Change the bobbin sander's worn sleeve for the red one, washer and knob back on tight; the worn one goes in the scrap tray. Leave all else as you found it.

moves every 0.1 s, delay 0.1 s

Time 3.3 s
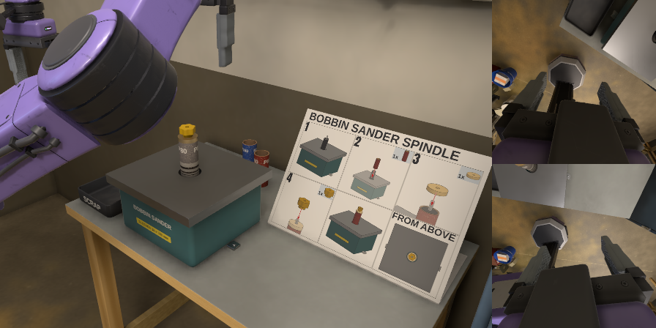C527 R480540413500600500593500464094e470526341 L393567469500600500594500465094e320503427

hold
B501500497
B504500489
B508500477
R501501500 B513500465
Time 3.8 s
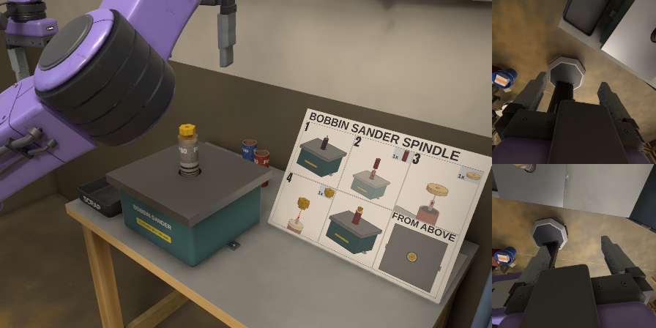C527 R483540410500600500592500460094e471526338 L398566469500600500592500461094e323503430

R502501500 B517499454
R502501499 L502500500 B520499444
L502500499 B523499436
B525498430
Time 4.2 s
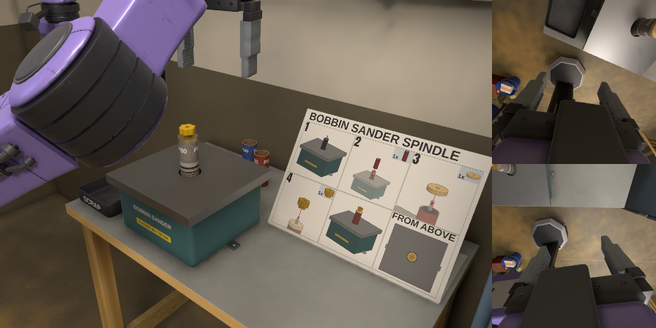C527 R492540396500600500585500448094e470526326 L417566467500600500586500448094e338503439

B527498424
B529498421
R501500499 B530498420
B530498418
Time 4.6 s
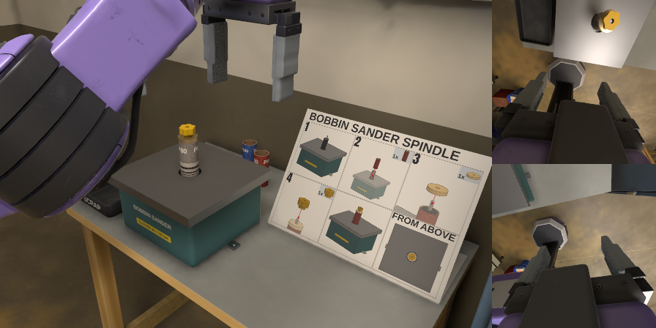C527 R503540372500600500571500430094e465526309 L445566458500600500572500430094e362503449

B529498419
B528498423
B526498428
B523498435
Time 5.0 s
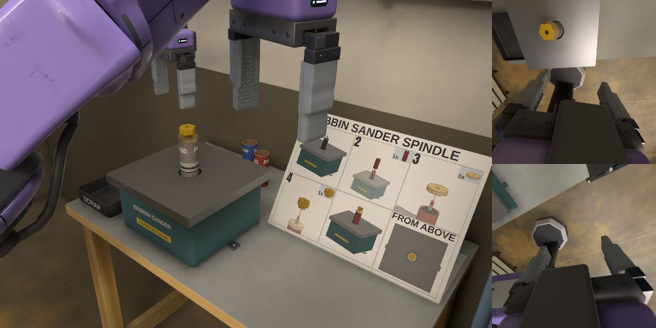C527 R508540346500600500554500416094e457526294 L471567443500600500554500416094e388503453

R499499501 B520498444
B517499454
B514499464
R499500502 L499500502 B510499475
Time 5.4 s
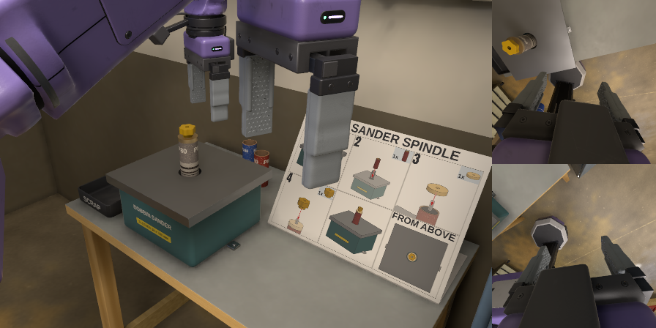C527 R508540330500600500541500409094e450526285 L485567431500600500542500409094e405503453

B505499486
R499500502
L498499501
hold
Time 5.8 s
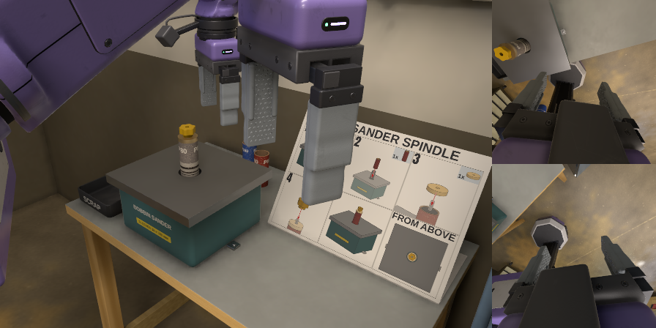C527 R508540328500600500539500408094e449526284 L487567429500600500539500408094e407503453

hold
R501500500
hold
hold
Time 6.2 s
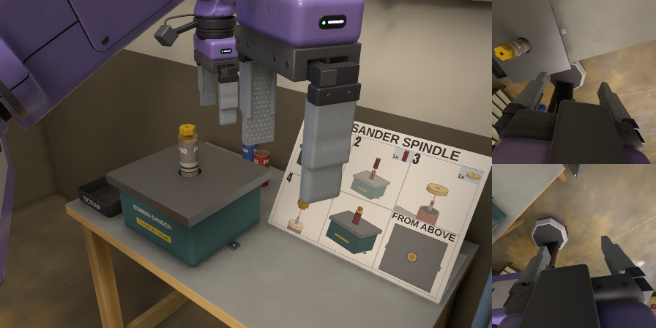C527 R508540328500600500539500408094e449526284 L487567429500600500539500408094e407503453

hold
L497502506500506500468 B500500500
L494504512500515500500
L491506518500529500500
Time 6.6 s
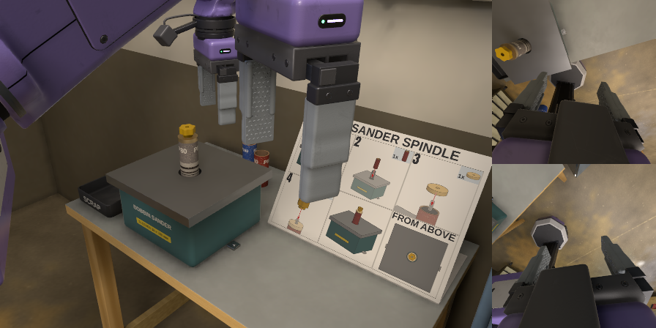C527 R508540328500600500539500408094e449526284 L487567430500600500534500406062e407503454

L490506521500542500500
L489507522500555500500
L489507522500563500500e497509543
L490507522500568500500e498513546
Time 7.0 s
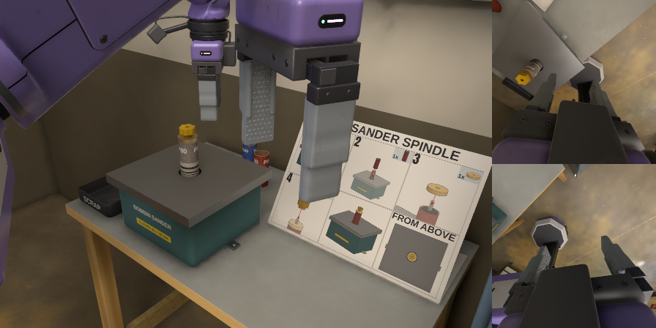C527 R508540328500600500539500408094e449526284 L483569437500600500477500403062e405504466

L490507521500569500500e498517546
L490507522500569500500e498520543
L489508522500569500500e497522541
L489507522500569500500e497524540
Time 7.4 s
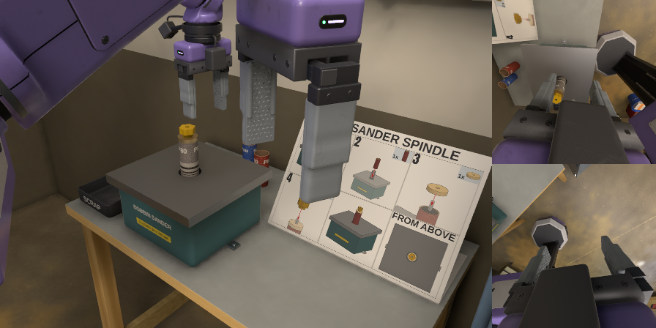C527 R508540328500600500539500408094e449526284 L480572445500600500414500449062e404510481

L489507521500569500500e497526538
L489507521501569500500e497528536
L489508521501569500500
L490508522500569500500
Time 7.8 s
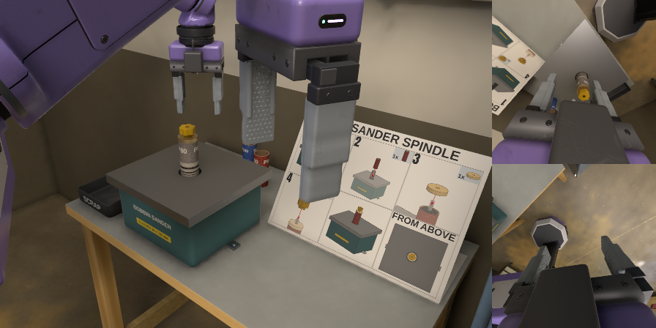C527 R508540328500600500539500408094e449526284 L476575453500600500407500537062e403519493

L490508522500569500500
L490509521500569500500e495532527
L490509521500569500500e494533525
L490510521500569500500e494534523
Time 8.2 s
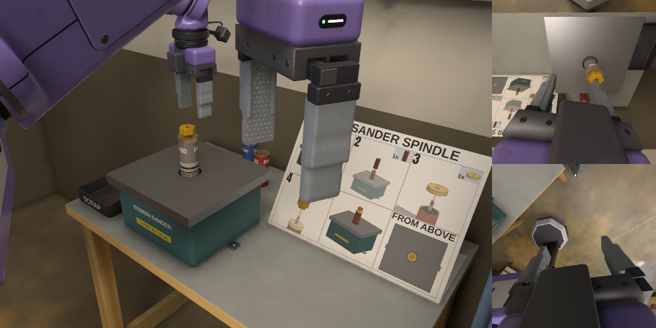C527 R508540328500600500539500408094e449526284 L473577459500600500454500589062e402530503

L490511521500570500500e493533521
L490512520500570500500e493533519
L490513519500569500500e493532517
L491515518500563500500e492531515
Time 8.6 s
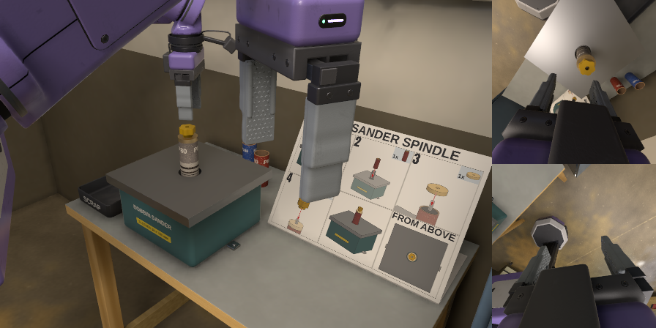C527 R508540328500600500539500408094e449526284 L470581466500600500533500594062e399541510

L492516517500556500500e493529512
L494518513500542500500
L495517509501529500500
L497513505500515500500
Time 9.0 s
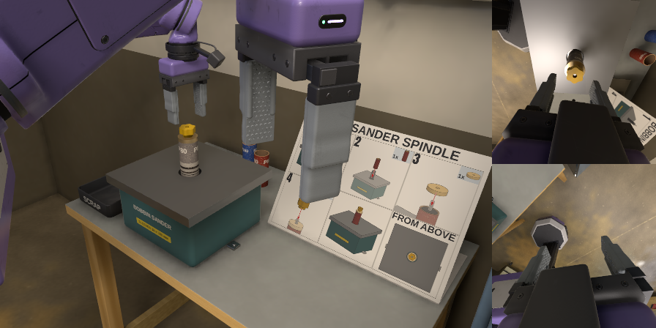C527 R508540328500600500539500408094e449526284 L468587471500600500578500563062e397550513

hold
hold
hold
hold
L500508499500503500500
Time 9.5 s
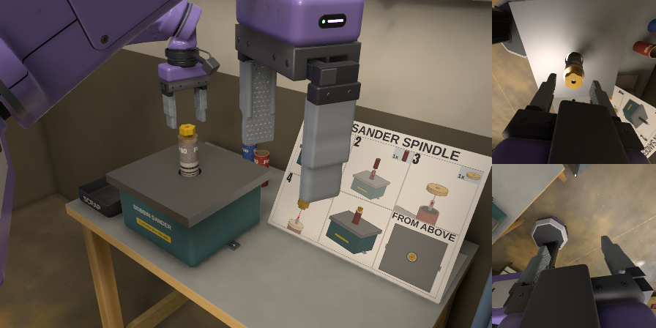C527 R508540328500600500539500408094e449526284 L467588471500600500581500559062e397551514

L501515499501506500500
L501518499501506500500
L501515500500505500460
L500509500500502500460
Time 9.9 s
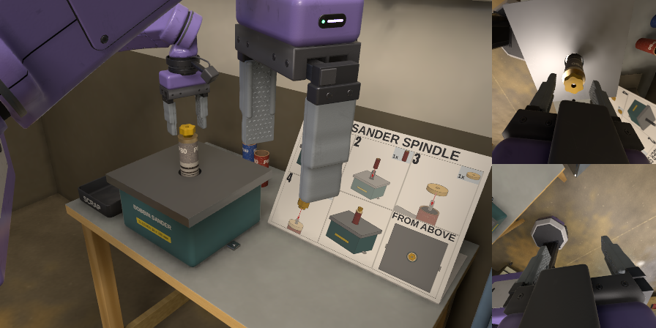C527 R508540328500600500539500408094e449526284 L468593471500600500584500554062e397554514

L500504500500501500460
hold
hold
hold
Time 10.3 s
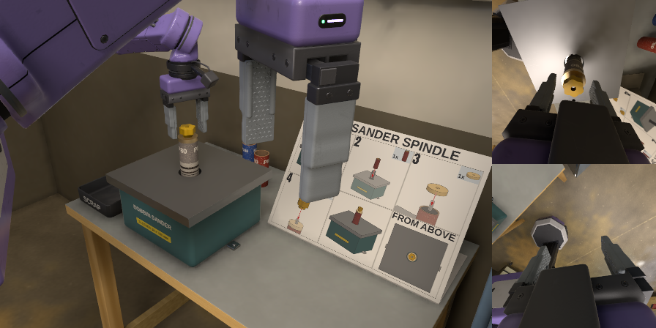C527 R508540328500600500539500408094e449526284 L467594471500600500585500553033e397554514

L499500500500500500465
hold
L500500500500496500500
L500500500500476500500
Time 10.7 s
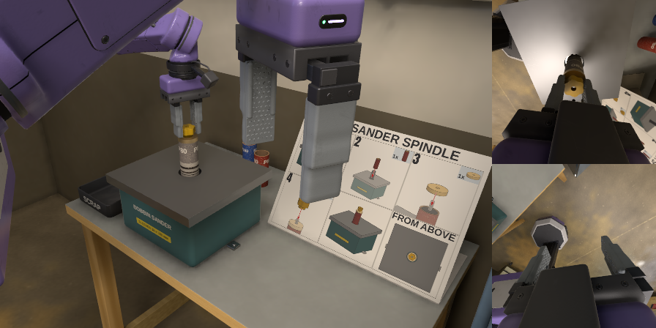C527 R508540328500600500539500408094e449526284 L467594471500600500584500553033e397554514

L500500500500453500500e497490500
L500500500500436500500
L500500500500429500500
L500500500500428500500e496481498
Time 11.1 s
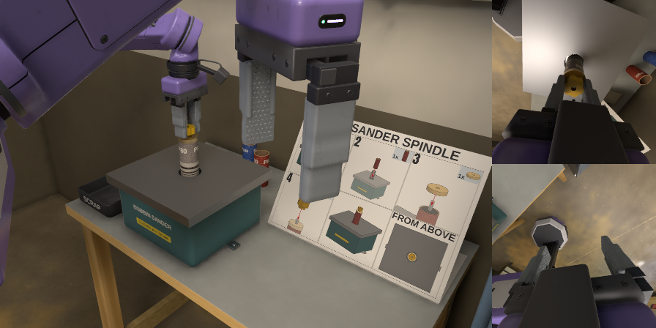C527 R508540328500600500539500408094e449526284 L468594471500600500537500593033e396550514

L500500500500427500500
L500500500500427500500
L500500500500427500500e497481496
L500500500500427500500
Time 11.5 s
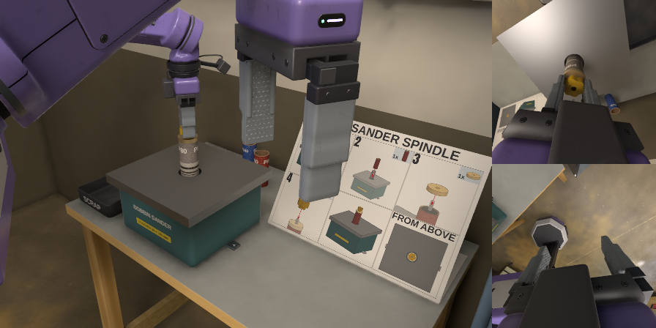C527 R507540328500600500539500408094e449526284 L468594471500600500455500589033e395543513

L500500499500427500500
L500500499500426500500e496480494
L500500499500426500500
L500500499500427500500
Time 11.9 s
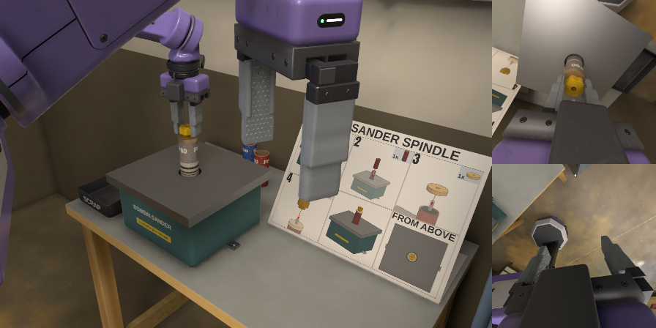C527 R507540328500600500539500408094e449526284 L467594471500600500401500513033e394536511

L500500499500427500500e497479492
L500500499500427500500
L500500499500427500500
L500500499500427500500e498478487
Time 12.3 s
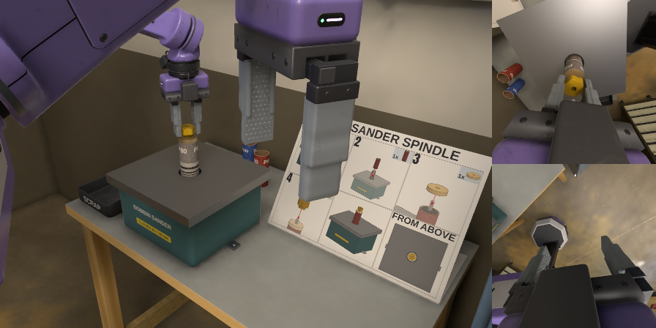C527 R507540328500600500539500408094e449526284 L467594471500600500418500442033e392528507

L501500499500427500500
L501500499500427500500e498478485
L501500499500427500500
L501500500500427500500e499475480
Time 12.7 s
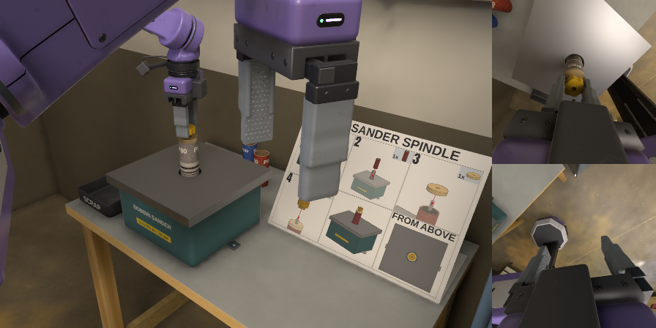C527 R507540328500600500539500408094e449526284 L467594471500600500490500401033e392520502

L501500500500427500500
L501500500500426500500e500475476
L501500500500426500500
L501500500500427500500e501476471
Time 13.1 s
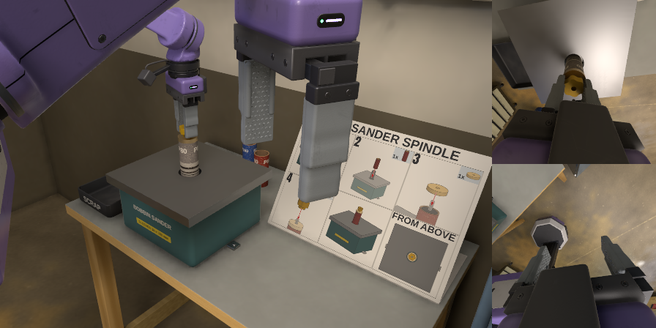C527 R507540328500600500539500408094e449526284 L467594471500600500569500427033e392511494

L501500500500427500500
L501500500500427500500e503478466
L501500500500427500500
L500500500500427500500e504482463
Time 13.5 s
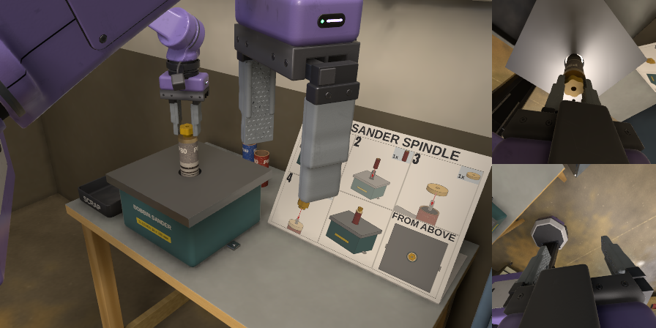C527 R507540328500600500539500408094e449526284 L467594471500600500600500504033e392504483

L500500500500431500500
L500500500501451500500
L500500500501473500500
hold
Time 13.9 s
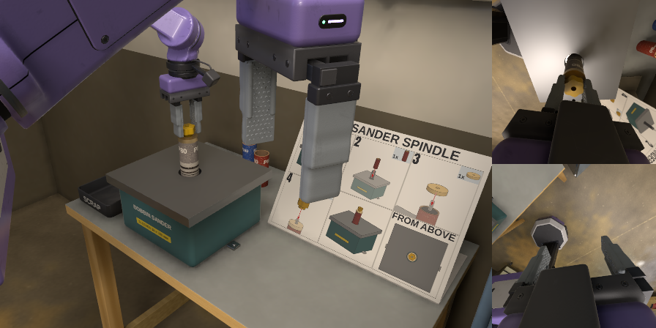C527 R508540328500600500539500408094e449526284 L467594471500600500578500563033e393500472

hold
hold
hold
L500500500500501500513
L500500500500505500500
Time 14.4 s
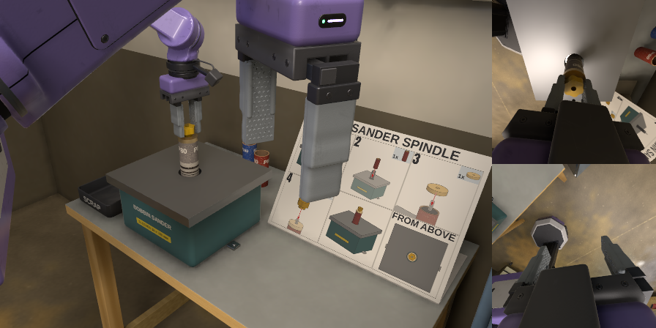C527 R508540328500600500539500408094e449526284 L467594471500600500577500564041e393499472

L500500500500524500500e498505516
L500500501500547500500
L500500501500564500500e496516537
L500501501500571500500
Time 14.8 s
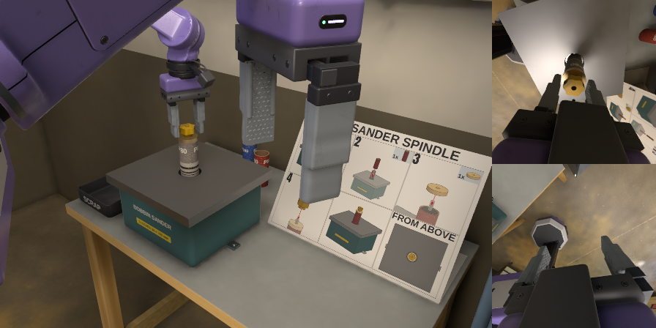C527 R508540328500600500539500408094e449526284 L467594471500600500596500527046e393502479

L500500501500573500500e496521538
L500500500500573500500
L500500500500573500500e498525534
L500500500500573500500
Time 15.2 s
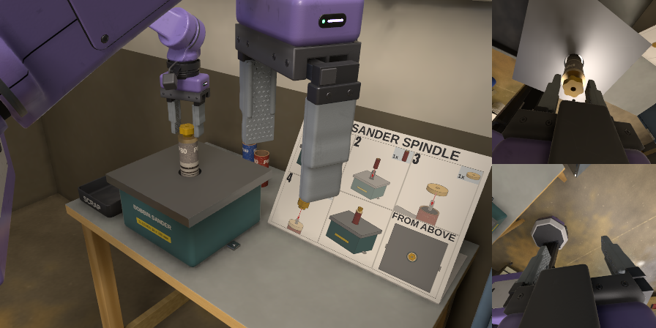C527 R508540328500600500539500408094e449526284 L467594471500600500583500445046e392509491

L500500501500573500500e499527529
L500500501500573500500
L500500500500572500500e500527524
L500500500500572500500
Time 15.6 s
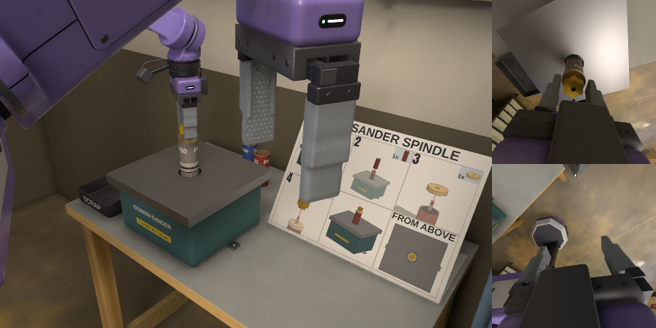C527 R508540328500600500539500408094e449526284 L467594471500600500513500401046e392518500

L500500500500573500500
L500500500500573500500e501525518
L500500500500573500500
L500500500500573500500
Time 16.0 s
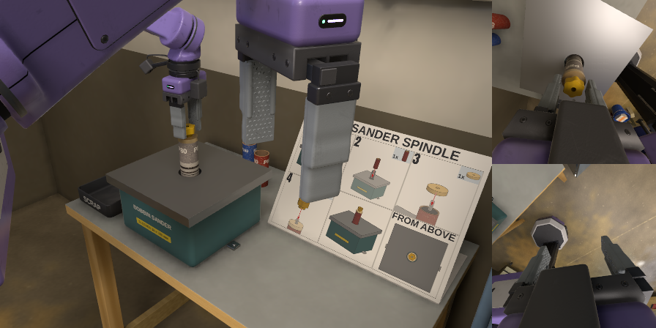C527 R508540328500600500539500408094e449526284 L468594471500600500434500425046e393527506

L500500501500573500500e502524512
L500500500500573500500
L500500500500573500500
L500500500500573500500e502522509
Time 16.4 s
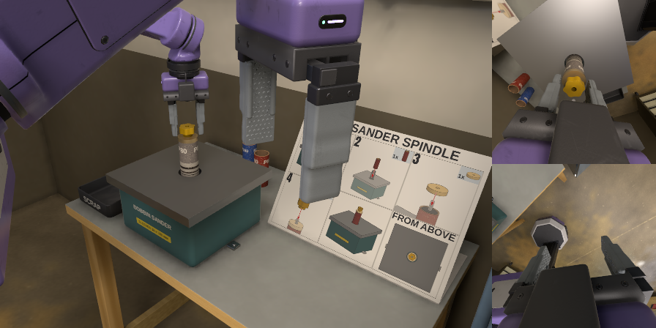C527 R508540328500600500539500408094e449526284 L468594471500600500400500501046e393534510

L499500500500573500500
L499501500500573500500
L500501500500573500500e503523507
L500500500500573500500
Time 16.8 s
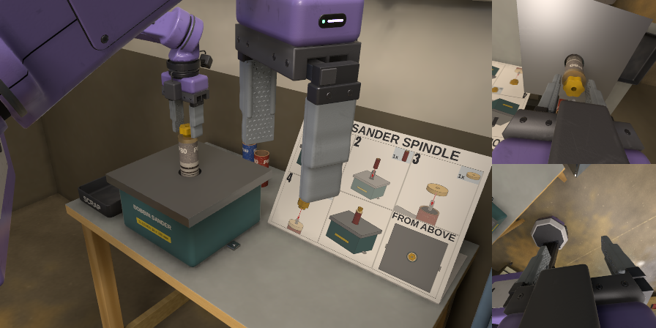C527 R508540328500600500539500408094e449526284 L467594471500600500444500583046e394541512

L500500500500573500500
L500500500500573500500
L500500500500573500500e504521503
L500500500500573500500
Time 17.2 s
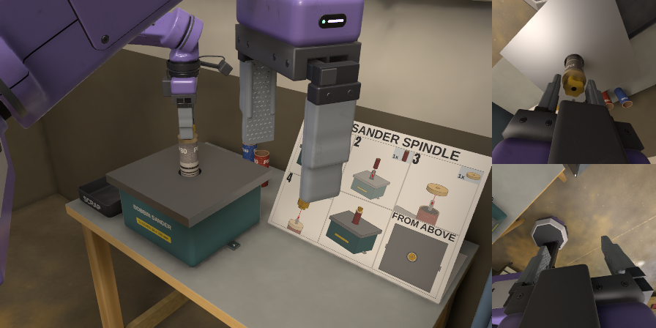C527 R508540328500600500539500408094e449526284 L467594471500600501526500597046e396548514

L500500501500573500500
L500500501500569500500e504520501
L500500500500549500500
L500501500500527500460
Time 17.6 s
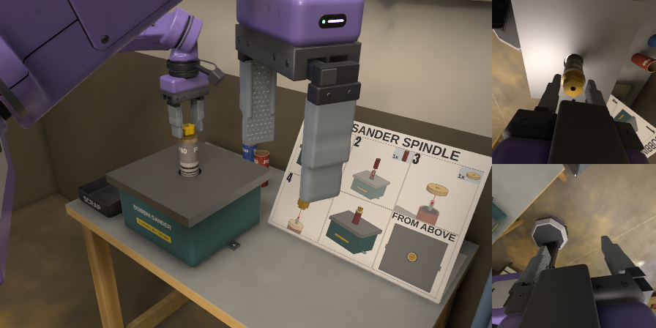C527 R508540328500600500539500408094e449526284 L468594471500600500581500559046e397554514

L500500500500509500460
L500500500500502500466
hold
L500500500500496500500
L500500500500476500500
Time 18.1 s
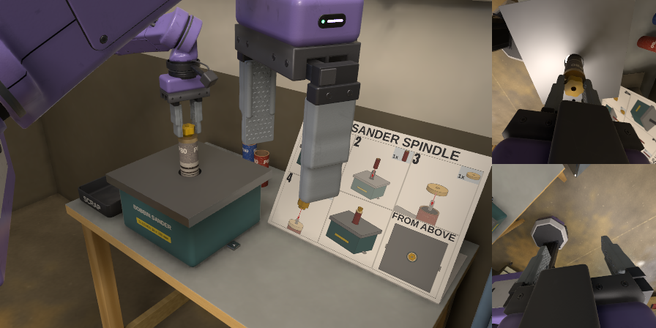C527 R508540328500600500539500408094e449526284 L467594471500600500585500553034e397555514

L500500500500453500500e497488500
L500500500500435500500
L500500500500429500500
L500500500500427500500e496480498
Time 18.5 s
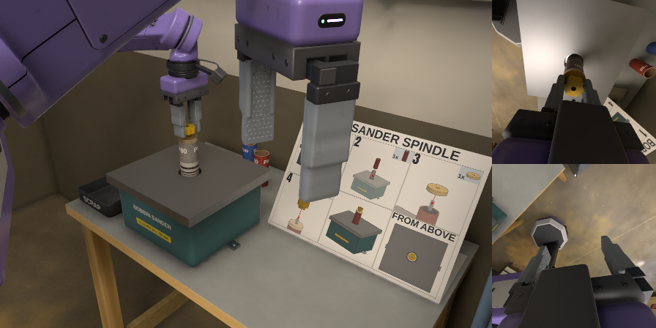C527 R507540328500600500539500408094e449526284 L467594471500600500547500588034e396550514

L500500500500427500500
L500500500500427500500
L500500500500427500500e496481496
L500500500500427500500
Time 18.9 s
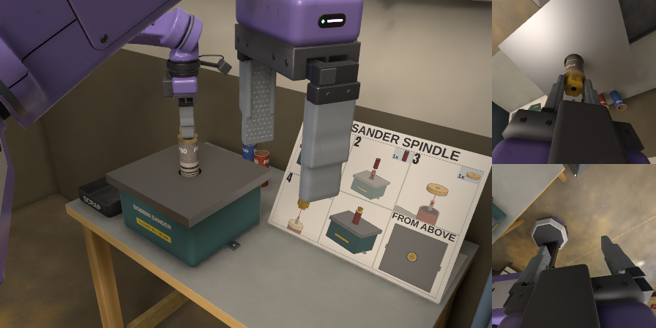C527 R507540328500600500539500408094e449526284 L467594471500600500465500594034e395543513

L500500500500427500500
L500500500500427500500e497480494
L500500500500426500500
L500500500500426500500
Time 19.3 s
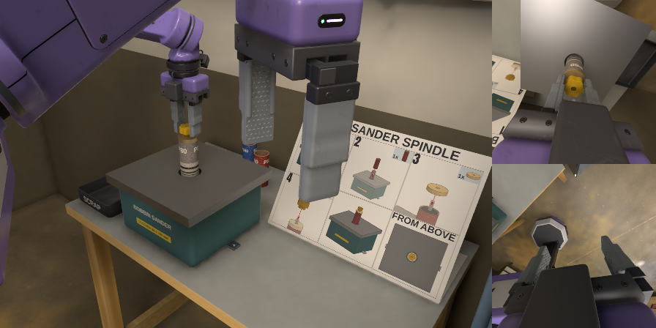C527 R507540328500600500539500408094e449526284 L467594471500600500406500535034e394536511

L500500499500426500500e497479492
L500500499500427500500
L500500499500427500500
L501500499500427500500e497478488
